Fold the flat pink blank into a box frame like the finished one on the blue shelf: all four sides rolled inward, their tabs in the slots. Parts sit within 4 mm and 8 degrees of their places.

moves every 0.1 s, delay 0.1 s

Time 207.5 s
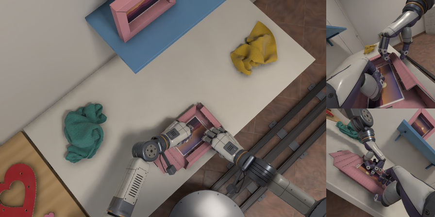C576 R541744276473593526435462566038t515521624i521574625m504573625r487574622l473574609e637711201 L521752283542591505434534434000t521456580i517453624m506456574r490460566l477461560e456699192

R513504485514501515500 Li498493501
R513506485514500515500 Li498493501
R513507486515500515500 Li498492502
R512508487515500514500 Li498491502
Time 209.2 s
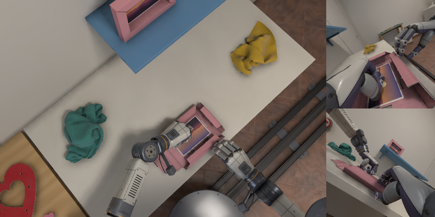C576 R546746269447566553453425547024t515527624i521566625m504567625r487567622l473569609e634702179 L521752283542591505434534434000t521456580i517451625m506456574r490460566l477461560e456699192

R493500510486500487500 Li497488502
R494501509487500487500
R494502509487500487500
R494503509487500487500e505513536 Li497488502
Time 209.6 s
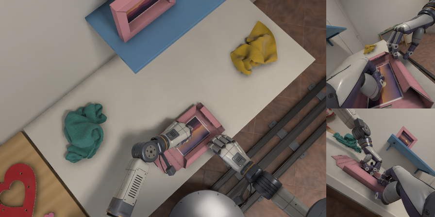C576 R543746272460583539442444559024t515527624i521566625m504566625r487567622l473569609e638704188 L521752282542591505433534434000t521456580i517450625m506456574r490460566l477461560e456699192

R496504507488500489500e503512535
R498504505492500493500m501501501e501508522 Li497488502
Li497486502
R500504502499500499500
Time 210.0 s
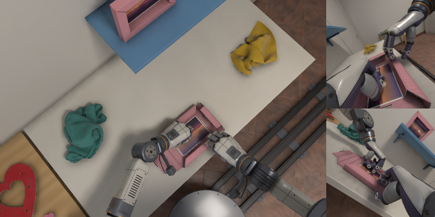C576 R542746273473592527435462566024t515527624i521566625m504566625r487567622l473569609e639709199 L521752282542591505434534434000t521456580i517450625m506456574r490460566l477461560e456699192

hold
hold
R499505502m500501501
R499507502m500501501
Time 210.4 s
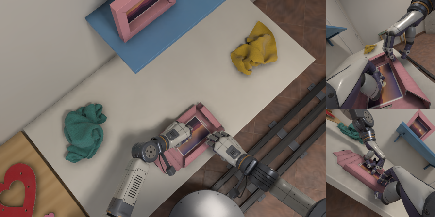C576 R542746273474593527435462566024t515528624i521566625m504566625r487567622l473569609e639709199 L521752282542591505433534434000t521456580i517450625m506456574r490460566l477461560e456699192

Rm500501502
R500508502
hold
Rm500500501 Li497487502
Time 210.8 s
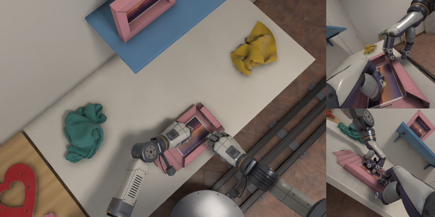C576 R542746274473592527435462566024t515528624i521566625m504568626r487567622l473569609e639709199 L521752282542591505433534434000t521456580i517450625m506456574r490460566l477461560e456699192

hold
Rm500499500
hold
Rm500498500
R501505501
hold
R501505501m500497500
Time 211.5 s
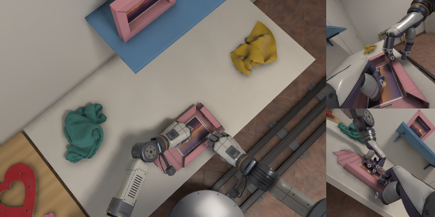C576 R542747273473592527435462566024t515528624i521566625m504568626r487567622l473569609e639709199 L521752282542591505434534434000t521456580i517450625m506456574r490460566l477461560e456699192

hold
hold
Rm500496499
R501506501
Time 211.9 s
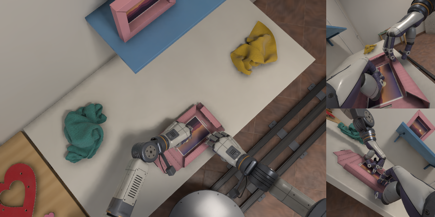C576 R542746273473592527435462566024t515528624i521566625m504568626r487567622l473569609e639709199 L521752282542591505434534434000t521456580i517450625m506456574r490460566l477461560e456699192

Rm500496499
R502506500
Rm500496500
R501507501 Li497488502
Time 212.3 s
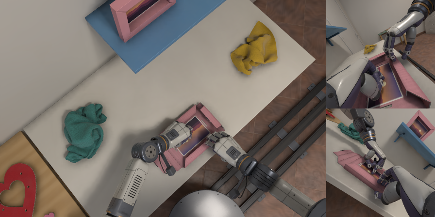C576 R542746273473592527435462565024t515528624i521566625m504567625r487567622l473569609e639708199 L521752282542591505434534434000t521456580i517450625m506456574r490460566l477461560e456699192

hold
hold
hold
hold
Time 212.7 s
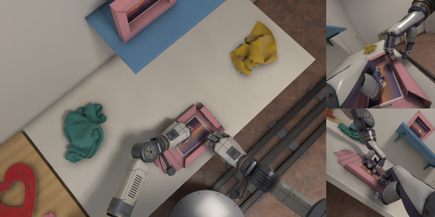C576 R542746273473592527435462565024t515528624i521566625m504567625r487567622l473569609e639708198 L521752282542591505434534434000t521456580i517450625m506456574r490460566l477461560e456699192

R500507503
hold
R500507503m501496499
R500507503m501497500 Li498488502
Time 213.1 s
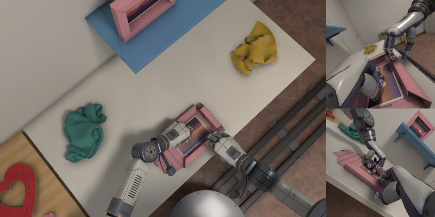C576 R542746273473592527435462565023t515528624i521566625m504566625r487567622l473569609e639709199 L521752282542591505434534434000t521456580i517450625m506456574r490460566l477461560e456699192

hold
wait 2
Rm500499500
Rm500499501
R500505502
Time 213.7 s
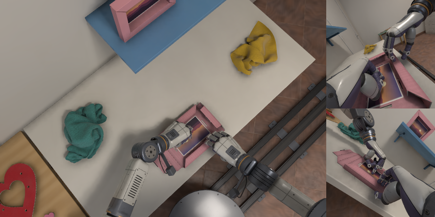C576 R542747273473592527435462565023t515528624i521566625m504565625r487567622l473569609e639709199 L521752282542591505434534434000t521456580i517450625m506456574r490460566l477461560e456699192

Rm500500501
R500504502
R500504502
Rm500501501
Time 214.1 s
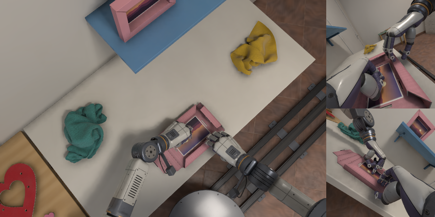C576 R542746273473593527435462566023t515528624i521566625m504565625r487567622l473569609e639709199 L521752282542591505434534434000t521456580i517450625m506456574r490460566l477461560e456699192

hold
hold
R499505503m500502501
R498505504
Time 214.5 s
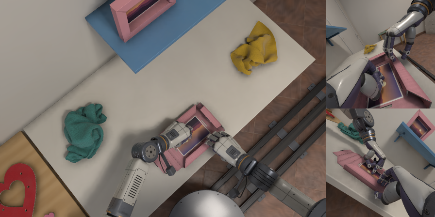C576 R542746273473593527435462566023t515528624i521566625m504565625r487567622l473569609e639709199 L521752282542591505434534434000t521456580i517450625m506456574r490460566l477461560e456699192

hold
Rm500503501 Li497489502
Rm500503502
hold
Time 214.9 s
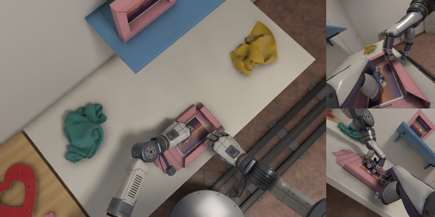C576 R542746274474593527435462566023t515528624i521566625m504565625r487567622l473569609e639709200 L521752282542591505433534434000t521456580i517450625m506456574r490460566l477461560e456699192

hold
hold
Rm499503501
R500504502
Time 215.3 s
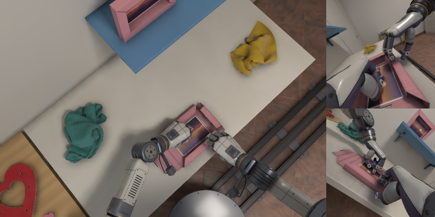C576 R542746274474593527435462566023t515528624i521566625m504566625r487567622l473569609e639709200 L521752282542591505434534434000t521456580i517450625m506456574r490460566l477461560e456699192

R501505502
R501505502
R501506502
Rm500501501
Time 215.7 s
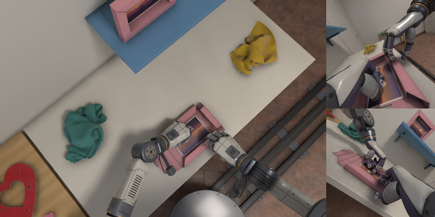C576 R542746273473593527435462566024t515528624i521566625m503568625r487567622l473569609e639709199 L521752282542591505434534434000t521456580i517450625m506456574r490460566l477461560e456699192

hold
Rm501500501
hold
R500506502m501499501
R500506502 L500510502
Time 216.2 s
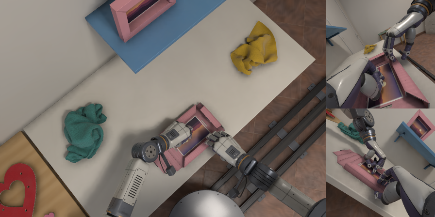C576 R542747274473593527435462566025t515528624i521566625m504568626r487567622l473569609e639709199 L521752282542591505434534434000t521456580i517450625m506456574r490460566l477461560e456699192

L500504502
Rm500498500 L501498500
L505495493497500499500i498490502
R500506501 L509495484495500496500i498492501
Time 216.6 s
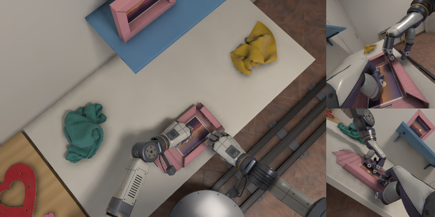C576 R542747274473592527435462566024t515528624i521566625m504567625r487567622l473569609e639709199 L521752282541591504433533433000t521456580i516444627m506456574r490460566l477461560e455699192

L509499482494500495500i501505499
R501507501 L509502487494500495500i501509498
Rm500499501 L507502492i501508498
L505502495
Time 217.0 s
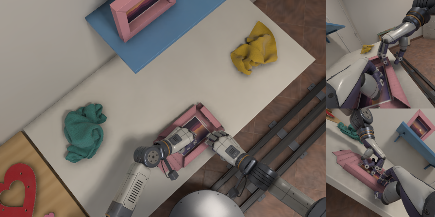C576 R541747274473592527435462565024t515528624i521566625m504567625r487567622l473569609e639709199 L525751276546589498435532431000t521456580i517449625m506456574r490460566l477461560e454699189

Rm499499502 L503501497
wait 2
L500501501i500501500
R501508501
hold
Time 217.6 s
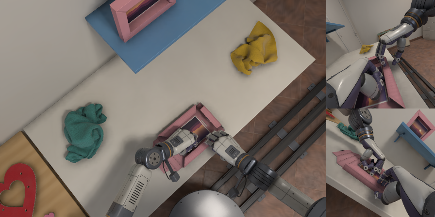C576 R541747274473592527435462565023t515528624i521566625m504566625r487567622l473569609e639709199 L526751275547588497435532431000t521456580i517452625m506456574r490460566l477461560e454700189

hold
L500501501
Rm500500501 L500502502i500501500
hold
L500501501
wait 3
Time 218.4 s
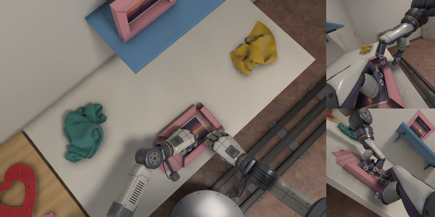C576 R541747274473592527435462565024t515528624i521566625m504566625r487567622l473569609e639709199 L526751275547588497435532431000t521456580i517453624m506456574r490460566l477461560e454700189

L501501500i500499500
Le498497501
L501501499i500498501
hold
hold
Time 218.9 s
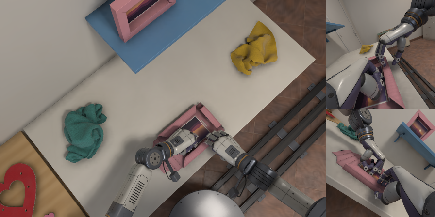C576 R541747274473592527435462565023t515528624i521566625m504566625r487567622l473569609e639709199 L526751275547588498435532431000t521456580i517453624m506456574r490460566l477461560e453699189

R501507501m500501502
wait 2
L502500500i499499500
Rm500501502 L502501499
L502501499
R500508501 L502501499i499497501
hold
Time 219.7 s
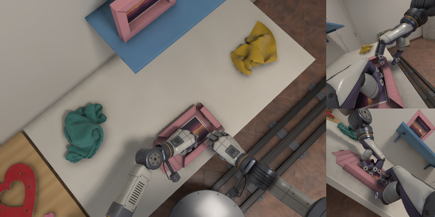C576 R541747274473592527435462565023t515528624i521566625m504566625r487567622l473569609e639709199 L526751274547588498435532431000t521456580i517453624m506456574r490460566l477461560e453699189

Rm500502502 L502501499
hold
Rm500503502
Li500499500
R501507501
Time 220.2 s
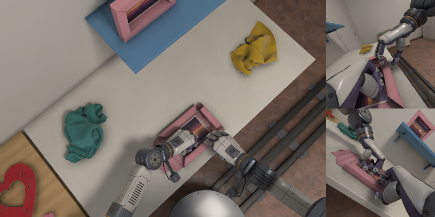C576 R541747274473592527435462565023t515528624i521566625m504565625r487567622l473569609e639709199 L526751274546589498436532431000t521456580i517451625m506456574r490460566l477461560e453699189

R501507501498499499500 Li499500500
R501506501m500504502 Li499497501
Rm500504503 Li499498501
R500506501 Li500501500
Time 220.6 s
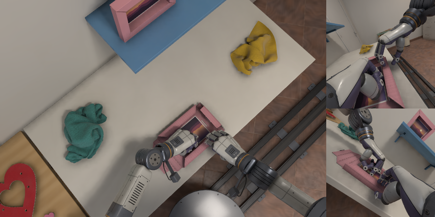C576 R541747274473593526434462565023t515528624i521566625m504566625r487567622l473569609e639709200 L526751274546589498435532431000t521456580i517451625m506456574r490460566l477461560e453699189

hold
hold
R500506501
R500505501
Rm499505503
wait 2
R501506501
Rm500506502 Li500501500
R501506500
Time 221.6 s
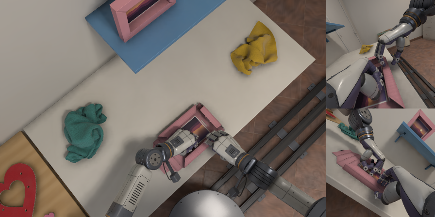C576 R541746274473593526434462565023t515528624i521566625m504566625r487567622l473569609e639709200 L526751274546589498436532431000t521456580i517452625m506456574r490460566l477461560e453699189

hold
Rm500505503
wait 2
R501506501
R501506500
hold
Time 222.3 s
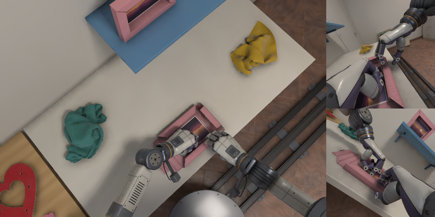C576 R542747274473593526434462565024t515528624i521566625m504567626r487567622l473569609e640709200 L526751274546589498436532431000t521456580i517452625m506456574r490460566l477461560e453699189

Rm500504502
hold
Rm500503502
hold
R500506501500500501500 L502502499
R501507501503499504500m500502502 L502504500499499500500
R501508501505500506500 L502506500
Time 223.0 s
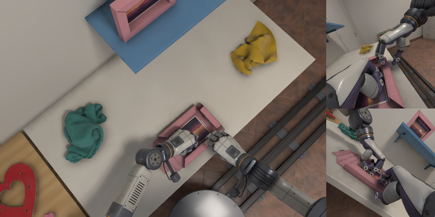C576 R542747274472592527435461565024t515528624i521566625m504567626r487567622l473569609e640708199 L526751274547588498436532431000t521456580i517452625m506456574r490460566l477461560e453699189

R500509501506500507500 L502508500
R500510502506500506500 L501509500500500500500i500501500
R499510502505500506500 L501510500
R499509502503500504500 L501511500
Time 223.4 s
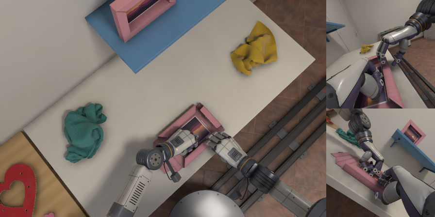C576 R542747274464586536438449560023t515528624i521566625m504566625r487567622l473569609e639707194 L526752275547588498436533430000t521456580i517454624m506456574r490460566l477461560e454700189

R499509502501500502500 Li500499500
Rm500504502
hold
L500510499i499495502
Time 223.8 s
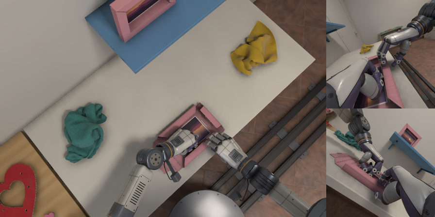C576 R541748274461583539440445558024t515528624i521566625m504567625r487567622l473569609e638707191 L527752275547588499437533430000t521456580i518455623m506456574r490460566l477461560e454700189

hold
L501510498500500502500i499497501
L502509497502500503500i499496501
L502509497503500504500
L503509497503500503500
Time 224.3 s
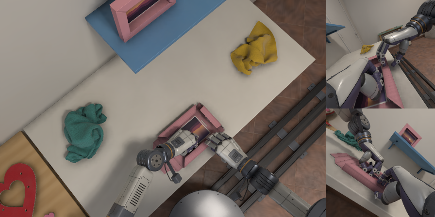C576 R541748274461583539440445558024t515528624i521566625m504566625r487567622l473569609e638707191 L527752274545589501436533431000t521456580i518454624m506456574r490460566l477461560e453700188

Rm500504503 L503508497i499495501
hold
L503508498499501501500
Li499495502
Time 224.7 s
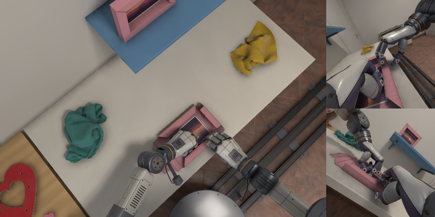C576 R541748274461583539440445558023t515528624i521566625m504566625r487567622l473569609e638707191 L527752274544590504436534431000t521456580i517454624m506456574r490460566l477461560e452700187

Li499494502
hold
L503509498
L503508498498500499500
Rm500504503 L503507499497500498500
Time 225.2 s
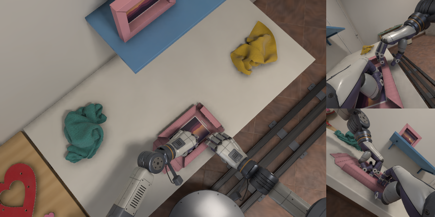C576 R541748274461583539440445558024t515528624i521566625m504566625r487567622l473569609e638707191 L526752274543590504435534432000t521456580i517453624m506456574r490460566l477461560e452699188

L503506499496501498500
Rm501504504 L503504499496501498500
Li499495501
L504504499498500499500i499496501
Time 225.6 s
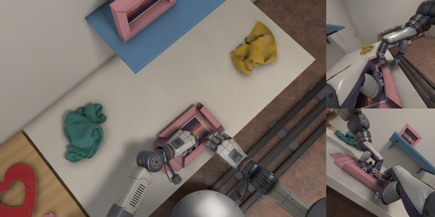C576 R541748274461583539440445558023t515528624i521566625m504566625r487567622l473569609e638707191 L526752274545589501436533431000t521456580i517451625m506456574r490460566l477461560e453700188

Rm500505503
hold
hold
hold
